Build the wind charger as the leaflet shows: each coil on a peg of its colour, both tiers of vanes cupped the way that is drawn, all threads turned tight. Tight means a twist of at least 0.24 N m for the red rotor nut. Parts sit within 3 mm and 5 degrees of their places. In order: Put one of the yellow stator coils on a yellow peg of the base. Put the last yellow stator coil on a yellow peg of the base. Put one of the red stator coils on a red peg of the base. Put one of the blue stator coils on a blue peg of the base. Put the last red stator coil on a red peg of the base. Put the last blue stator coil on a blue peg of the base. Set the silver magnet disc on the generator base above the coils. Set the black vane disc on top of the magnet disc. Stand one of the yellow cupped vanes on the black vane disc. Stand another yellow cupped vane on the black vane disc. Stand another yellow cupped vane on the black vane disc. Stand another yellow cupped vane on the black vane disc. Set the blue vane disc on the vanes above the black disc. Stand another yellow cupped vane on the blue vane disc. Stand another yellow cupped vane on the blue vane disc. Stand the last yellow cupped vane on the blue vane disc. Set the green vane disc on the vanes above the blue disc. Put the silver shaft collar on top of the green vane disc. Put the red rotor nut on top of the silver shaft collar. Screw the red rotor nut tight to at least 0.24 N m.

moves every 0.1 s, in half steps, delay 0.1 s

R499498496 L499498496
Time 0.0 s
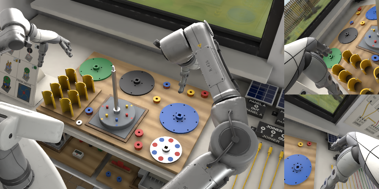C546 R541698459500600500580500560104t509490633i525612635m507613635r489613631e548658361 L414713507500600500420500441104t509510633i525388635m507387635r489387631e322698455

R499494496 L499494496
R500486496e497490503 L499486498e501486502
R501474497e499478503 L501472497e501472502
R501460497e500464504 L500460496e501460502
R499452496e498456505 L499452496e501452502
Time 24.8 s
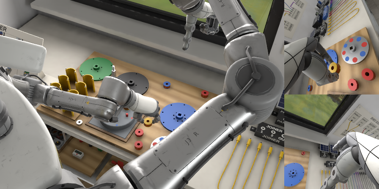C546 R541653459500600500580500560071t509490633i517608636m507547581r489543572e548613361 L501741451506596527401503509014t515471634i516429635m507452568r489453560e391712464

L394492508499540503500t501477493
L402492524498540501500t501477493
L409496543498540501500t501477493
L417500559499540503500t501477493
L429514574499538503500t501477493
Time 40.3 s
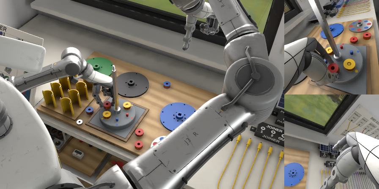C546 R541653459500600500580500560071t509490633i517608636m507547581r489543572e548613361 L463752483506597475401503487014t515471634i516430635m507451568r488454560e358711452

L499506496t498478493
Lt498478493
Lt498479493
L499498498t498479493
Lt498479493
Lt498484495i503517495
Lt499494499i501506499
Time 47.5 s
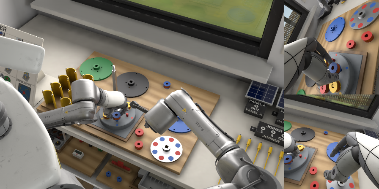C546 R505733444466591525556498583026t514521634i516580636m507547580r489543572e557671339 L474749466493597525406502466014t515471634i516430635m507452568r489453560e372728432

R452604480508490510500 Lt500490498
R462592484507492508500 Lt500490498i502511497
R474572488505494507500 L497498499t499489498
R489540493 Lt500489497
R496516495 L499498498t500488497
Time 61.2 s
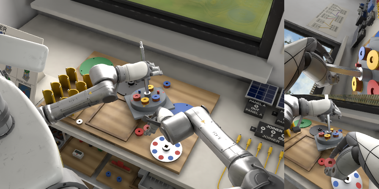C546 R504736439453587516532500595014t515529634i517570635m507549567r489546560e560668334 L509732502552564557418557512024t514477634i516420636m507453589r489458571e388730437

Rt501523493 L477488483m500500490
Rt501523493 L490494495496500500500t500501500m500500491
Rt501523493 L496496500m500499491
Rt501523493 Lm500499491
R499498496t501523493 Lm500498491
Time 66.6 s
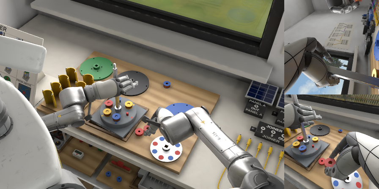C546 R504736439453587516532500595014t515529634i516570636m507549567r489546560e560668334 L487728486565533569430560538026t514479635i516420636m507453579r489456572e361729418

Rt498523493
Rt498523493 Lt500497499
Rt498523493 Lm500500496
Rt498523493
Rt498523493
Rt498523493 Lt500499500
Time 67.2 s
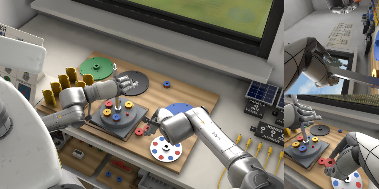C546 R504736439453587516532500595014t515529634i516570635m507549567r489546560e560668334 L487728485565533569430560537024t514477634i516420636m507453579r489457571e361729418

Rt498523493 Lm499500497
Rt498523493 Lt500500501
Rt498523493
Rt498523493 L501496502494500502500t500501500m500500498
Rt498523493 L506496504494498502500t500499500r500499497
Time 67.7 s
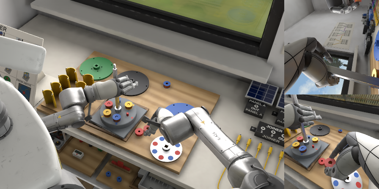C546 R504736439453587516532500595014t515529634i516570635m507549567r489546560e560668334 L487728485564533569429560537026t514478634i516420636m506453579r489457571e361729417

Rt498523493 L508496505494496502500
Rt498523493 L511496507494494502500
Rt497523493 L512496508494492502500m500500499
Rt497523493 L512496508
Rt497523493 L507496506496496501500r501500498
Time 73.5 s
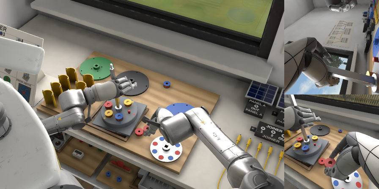C546 R504736439453587516532500595014t515529634i516570635m507549567r489546560e560668334 L486730486563533570429561535026t514479634i516420636m507453580r490457571e362730415

Rt495523492 L500504500
Rt494523492 L498500501
Rt494523493 L497498499
Rt494523493 L497494499
Rt494523493 L497492499r500499499
Rt494523493 L496490500
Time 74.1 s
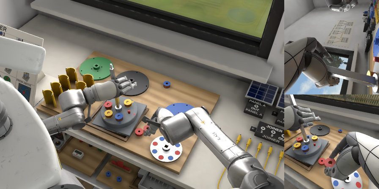C546 R504736439453587516532500595014t515529634i516570635m507549567r489546560e560668334 L486730486563533571429561535026t514479634i516420636m507453580r490457572e362730414

Rt494523493 L495492498498502501500
Rt494523493 L493492498496504501500
Rt494523492 L493494498496504501500
Rt494523492 L491494499496504501500r499499498
Rt494523493 L491496499
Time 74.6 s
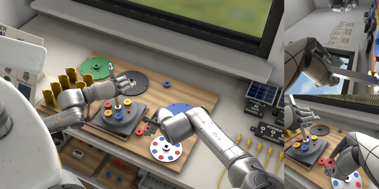C546 R504736439453587516532500595014t515529634i516570635m507549567r489546560e560668334 L485729486564532570430562536026t514479634i516420636m507453581r490457572e361729415

Rt494523493 L491496499497504503500
Rt494523493 Lr500500498
Rt494523493
Rt494523493 Lm499500496
Rt494523493
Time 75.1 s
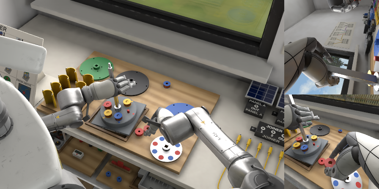C546 R504736439453587516532500595014t515529634i516570635m507549567r489546560e560668334 L485729487565532569430562537026t514479634i516420636m507453581r489456571e360728417

Rt494523492
Rt494523492
Rt494523493 L496496500494504502500
Rt494523493 L496496501
Rt494523493 L497496503493504505500m501500497
Rt494523493 L499496503492504507500
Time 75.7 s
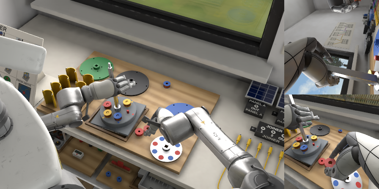C546 R504736439453587516532500595014t515529634i516570635m507549567r489546560e560668334 L484729487565533568430562537026t514478634i516420636m506453580r489456572e359728418

Rt494523493 L500496504491506505500r500500499
Rt493523492 L500496504491506505500
Rt493523492 L500498504491504505500
Rt493523493 L501498502491504504500
Rt493523493 L501498502
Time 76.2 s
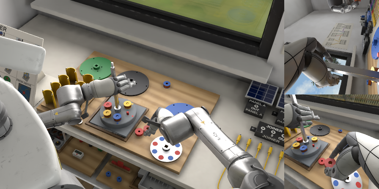C546 R504736439453587516532500595014t515529634i516570635m507549567r489546560e560668334 L485729487565536567429560538026t514478634i516420636m507453580r489457571e358726422

Rt493523493 Lm500500497r501500500
Rt493523493
Rt493523492
Rt493523492
Rt493523492
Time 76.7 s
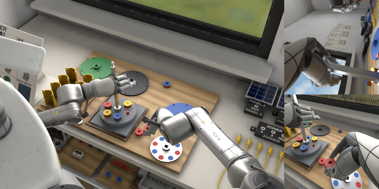C546 R504736439453587516532500595014t515529634i516570635m507549567r489546560e560668334 L485729488566536566429560538026t514478634i516420636m507453580r490457571e358726423

Rt493523493 L498498501493502505500r500500499
Rt493523493 L498496501r499500499
Rt493523493 L498496501496502506500
Rt493523493 L496494500496502508500
Rt493523493 L496494500497502510500
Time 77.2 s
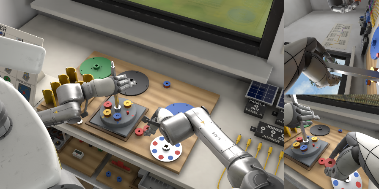C546 R504736439453587516532500595014t515529634i516570635m507549567r489546560e560668334 L484729488565537566428558538026t514478634i516420636m507453581r489457571e357726424

Rt493523493 L496494500497502510500
Rt493523492 L496494500498502507500
Rt493523492 L496494500498500507500
Rt493523492
Rt493523493i504477492 Lr501499500
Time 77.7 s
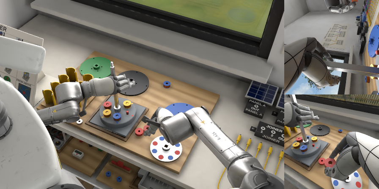C546 R504736439453587516532500595014t515529634i516570635m507549567r489546560e560668334 L483729488564538567426554539026t514478634i516420636m507453581r489457571e356724425

Rt493523493 L500494500495502504500
Rt493523493
Rt493523493
Rt493524493i503478492 L501494497
Rt493524492
Rt493524492
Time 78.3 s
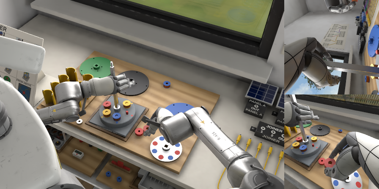C546 R504736439453587516532500595014t515529634i517569635m507549567r489546560e560668334 L483729488564538567426554540026t514478634i516420636m507453581r490457571e356724425

Rt493524492 Lr499499500
Rt493524492
Rt493524493
Rt493524493 L503496497496500506500
Rt493524493 L502498495498500505500m500499496
Rt493524492 L502498495498500507500r500500499
Rt493524492 L502500495498500507500
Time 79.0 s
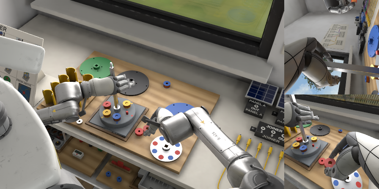C546 R503736439453587516532500595014t515529634i517569635m507549567r489546560e560668334 L483729488564538567426553540026t514478634i516420636m507453580r489456572e355724425

Rt493524492 L504500494498500507500
Rt493524492 L504502494
Rt493524492 L504504492500500504500r501500500
Rt493524492 L505506492500500504500
Rt493524492 L505510492
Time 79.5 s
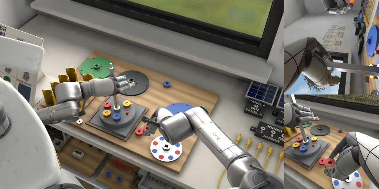C546 R503736439453587516532500595014t515529634i517569635m507549567r489546560e560668334 L483730487564538567425552542026t514478634i516420636m506453580r489456572e355724426

Rt493524492 L504510492500498504500
Rt493524492 Lm501499497
Rt493524492 L502508495r500501499
Rt493524492
Rt493524492
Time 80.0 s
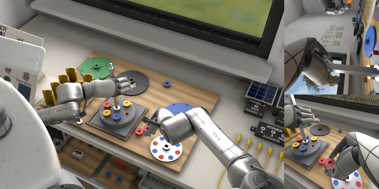C546 R504736439453587516532500595014t515529634i517569635m507549567r489546560e560668334 L484731487563539567424550542026t514478634i516420636m507452580r490457571e356724426

Rt493524492
Rt493524492
Rt493524492 Lm500500498
Rt493524492
Rt493524492 Lr499499500
Rt494524492
Rt494524492 Lm500501499
Rt494524492 L497496497
Rt494523492 L495494498
Rt494523492 L492488501499500503500
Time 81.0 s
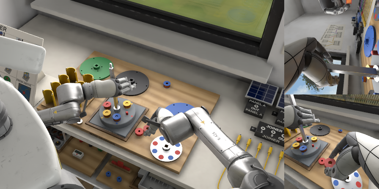C546 R504736439453587516532500595014t515529634i517569635m507549567r489546560e560668334 L484731487562540567424550541026t514478634i516420636m507453580r489456571e356724425

Rt494524492 L491484504r501500500
Rt494524493 L489484504496500501500
Rt494524493 L491486505m499500499
Rt494524493 L493488505496502501500
Rt494524492 L495490504
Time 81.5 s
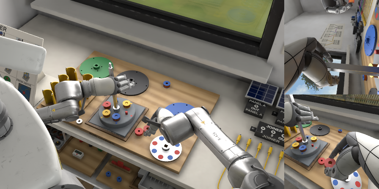C546 R504736439453587516532500595014t515529634i517569635m507549567r489546560e560668334 L483729487561541568423549540026t514478634i516420636m507453580r490456572e355723426

Rt494524492 Lr500501499
Rt494524492 L496494501m500500499
Rt494524492 L496494501
Rt494524492
Rt494524492
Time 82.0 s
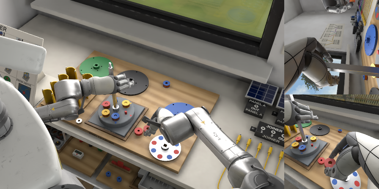C546 R504736439453587516532500595014t515529634i517569635m507549567r489546560e560668334 L482729488561541568422548540026t514478634i516420636m506453580r490457572e354723427

Rt494524493 L497496499m501500499
Rt494523493 L501498497496502501500r499500499
Rt494524492 L503500497497502503500
Rt494524492 L503500497499502503500
Rt494524492 L503500497499502503500r500499499
Rt494524492 L503500497
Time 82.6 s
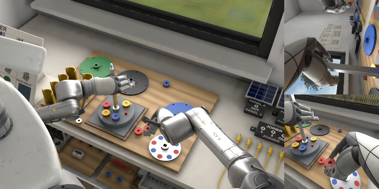C546 R504736439453587516532500595014t515529634i517569635m507549567r489546560e560668334 L483729487560541569421547540026t514478634i516420636m507453581r489457571e355723427

Rt494524492 L501502497496504501500
Rt494524492 L499504498
Rt494524493 L499506498
Rt494524493 L499508498498502501500m499500499r501500499
Rt494524492 L499510498
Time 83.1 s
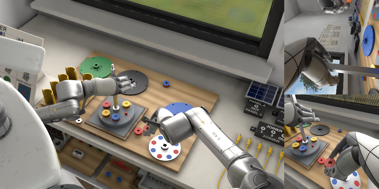C546 R504736439453587516532500595014t515529634i517569635m507549567r489546560e560668334 L484730487560542568421546541026t514478634i516420636m507453580r489456571e356723428

Rt494524492 L499508498498500501500r501500500
Rt495524492 Lm500500499
Rt495524492
Rt495524492
Rt495524492
Rt495523492 Lt499506500i503497500m500501506r500502506
Rt495523493 Lt496521499i507481500m499496511r499498510
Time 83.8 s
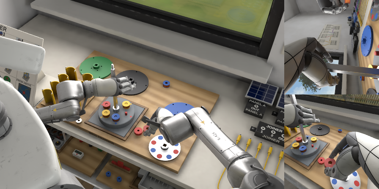C546 R504736439453587516532500595014t515529634i517569635m507549567r489546560e560668334 L484731487560543568421545541026t514478634i516420636m506453580r490457571e356723428

Rt495524493 Lt496525499i507481500m499496511r498498510
Rt495524493 Li506483499m499495511r498497511
Rt495524492 Lm500493511r499495511
Rt495524492 Lt500502500m500493510r499495511
Rt495524492 Lm500491510r500493510
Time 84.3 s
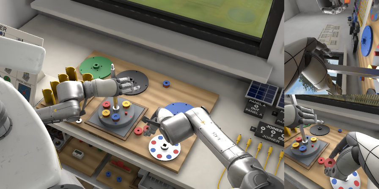C546 R504736439453587516532500595014t515529634i517569635m507549567r489546560e560668334 L484731487560543568421545541064t510503633i524399635m505448596r488454587e356723427

Rt495524492 Lm500490510r500492510
Rt495524492 Lm500490509r500491510
Rt495524492 Lm501488509r500490509
Rt495523493 Lm501487508r501489509
Rt495523493 Lm501487507r501488508
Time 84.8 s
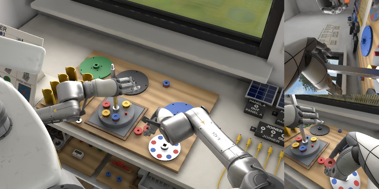C546 R504736439453587516532500595014t515529634i517569635m507549567r489546560e560668334 L484732487560543568421545541072t510504633i525398635m505433611r487442603e356723427

Rt495524492 Lm500490506r500487507
Rt495524492 Lm500503504r500498505
Rt495524492 Lm500509503r500508503
Rt495524492 Lm500498505r500499504
Rt495524492 Lm500488505r500489505
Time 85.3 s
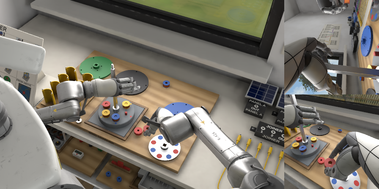C546 R504736439453587516532500595014t515529634i517569635m507549567r489546560e560668334 L484732487560543568421545541076t510503634i525398635m506425621r488432614e356723427

Rt495524492 Lm500485505r500485506
Rt495524493 Lm500490504r500489505
Rt495523493 Lm500494504r500494504
Rt495524492 Lm500495504r500495504
Rt495524492 Lm500495503r500495504
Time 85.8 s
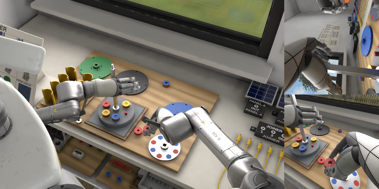C546 R504736439453587516532500595014t515529634i517569635m507549567r489546560e560668334 L484732487560543568421545541083t510503634i525398635m506410628r488418621e356723427

Rt495524492 Lm500495503r500495503
Rt495524492 Lm500495503r500495503
Rt495524492 Lm500495503r500495503
Rt495524492 Lm500495503r500495503
Rt495524493 L499496496r500494502
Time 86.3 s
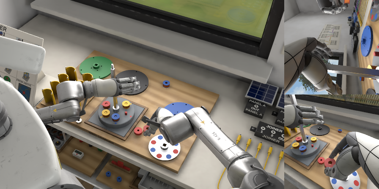C546 R504736439453587516532500595014t515529634i517569635m507549567r489546560e560668334 L484732487560543568421545541087t510503633i525398635m506402634r488410627e356723428

Rt495524493 L491478486499500503500m500498501r500494502
Rt496524492 L480452475496500506500r500494502e480488503
Rt496524492 L469430469491500510500r500495502e472480511
Rt496524492 L465418468488498513500r500495501e471472526
Rt496524492 L471412481485496516500
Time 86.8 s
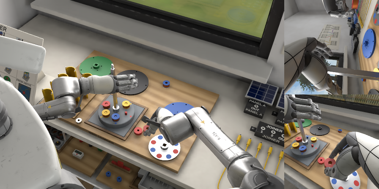C546 R504736439453587516532500595014t515529634i517569635m507549567r489546560e560668334 L480724483558548566419544539089t510503633i525398635m506398636r488401631e352721428

Rt496524492 L483412500481494518500
Rt496523492 L498416524479494519500
Rt496523493 L510422543479492519500
Rt496524493 L519428557478492517500
Rt496524493 L527434565478492517500
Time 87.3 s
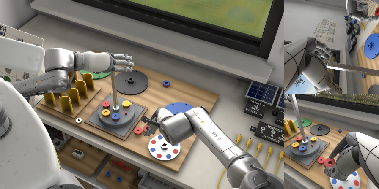C546 R504736439453587516532500595014t515529634i517569635m507549567r489546560e560668334 L477704486546566560411536528089t510503633i525398635m506398636r488397631e352709449

Rt496524492 L533444571478492517500
Rt496524492 L536452574478492515500
Rt496524492 L535466570478490515500
Rt496524492 L530480563475490514500e559452555
Rt496524492 L522498554475490514500
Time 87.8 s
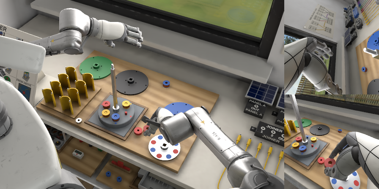C546 R504736439453587516532500595014t515529634i517569635m507549567r489546560e560668334 L484692504531583547405527515089t510503633i525398635m506398636r488397631e365689475

Rt496523493 L512514544474490512500
Rt496523493 L495528538476488511500
Rt496524493 L481534535476488509500
Rt496524492 L468538535474488510500
Rt496524492 L461538534474486510500
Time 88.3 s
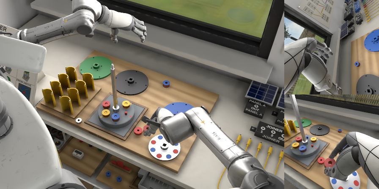C546 R504736439453587516532500595014t515529634i517569635m507549567r489546560e560668334 L486697516517594529402518501089t510503633i525398635m506398636r488397631e372683481

Rt496524492 L460534530473486508500
Rt496524492 L459532528473486508500
Rt496524492 L463526527473486508500
Rt496524493 L468522523472486506500
Rt496523493 L475518518472484506500
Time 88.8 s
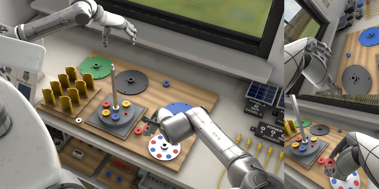C546 R504736439453587516532500595014t515529634i517569635m507549567r489546560e560668333 L475707523508599507401509485089t510503633i525398635m506398636r488397631e370680481

Rt496523493 L481514511474484505500
Rt496524492 L488508507478486504500
Rt497524492 L493504503482490503500
Rt497524492 L496502501487494500500
Rt497524492 L499498498
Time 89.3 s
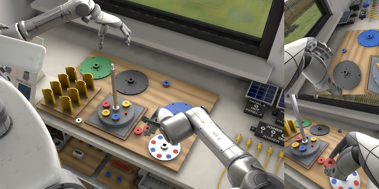C546 R504736439453587516532500595014t515529634i517569635m507549567r489546560e560668333 L471711526505599485404500473089t510503633i525398635m506398636r488397631e371679482

Rt497524492
Rt497523493
Rt497523493 Lt500497500i495500500m499516496r500516499
Rt497523493 Lt500500501i494497501m499551464r500555471
Rt497524492 Lt499504500i493494501m500552449r501556442
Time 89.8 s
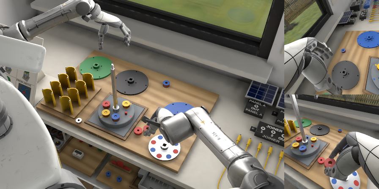C546 R504736439453587516532500595014t515529634i517569635m507549567r489546560e560668333 L471711526505598483404500472087t510503634i524398635m506402635r488400631e372679482

Rt497524492 Lt499507500r501537445
Rt497524492 Lt499506499r501507468
Rt497524493 Li499496498m501502493
Rt497524493 Lm500500495r501500498
Rt497523493 Li500496499
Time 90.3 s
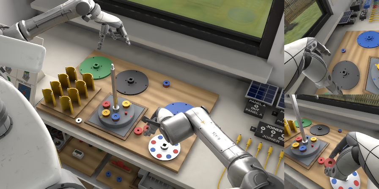C546 R504736439453587516532500595014t515529634i517569635m507549567r489546560e560668333 L471711526505598483404500472071t509509633i517391635m506454584r489456572e372679482

Rt497524492 Li500498500m500499498r500500499
Rt497524492
Rt497524492 L501498497t500497501i499506502
R495500510500502500500t497524492 L518514496500498500500t501494500i500509501
R489506528500504500500t497524492 L541534495t502491501i500511501
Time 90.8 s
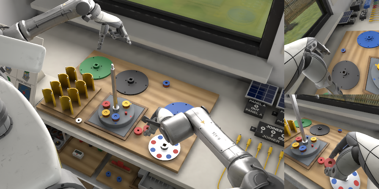C546 R504736439453587516532500595014t515529634i517569635m507549567r489546560e560668333 L471711526505598483404500472073t509509633i516388634m507453580r489456571e372679482

R476516556502508499500t497523493 L564554495497496499500t502490500i500511500
R464528580502514499500t497523493 L578564496t502490500i500510500
R448532588502518499500t497524492 L582570497499494496500t502490500i500511500
R436528586502520499500t497524492 L581570495499494496500t502490500i500511500
R430524582504524499500t497524492 L583568492t502489500i500511500
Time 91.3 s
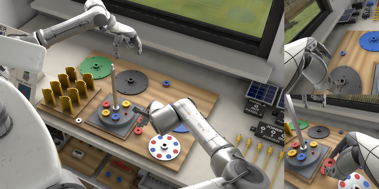C546 R497742455454586520540500592014t515529634i517569635m507549567r489546560e551676347 L487725526506598481405500469049t511494634i516406636m507453580r489457571e386688482

R432520581503526497500t497524492 L584568492499496498500t502490500i500510500
R447520565503522497500t497524492 L585568494499494498500t502490500i500505500
R468520540503516497500t497524493 L584568496499492496500t499500500i500503500
R485514516504510499500t497523493 L586568495499492496500t500487498i501517497m500500498r500500498
Rt497523493 L585568494499494496500t500502500i500501500m500501500r501500500
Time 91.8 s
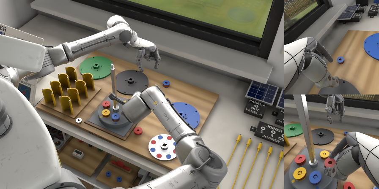C546 R483748473459587529555498583014t515529634i517569635m507549567r489546560e533687362 L508743525509597478407501465029t513481634i516419636m507453580r489457571e408695478

R499498498t497524492 L573558494500494496500t500499500m500500501
Rt498524492 L556546496500494496500t499502501i499493501r500500501
Rt498524492 L533528496501494497500i499497500
Rt498524492 Lt500499500i500499500
Rt498524493 L499500498
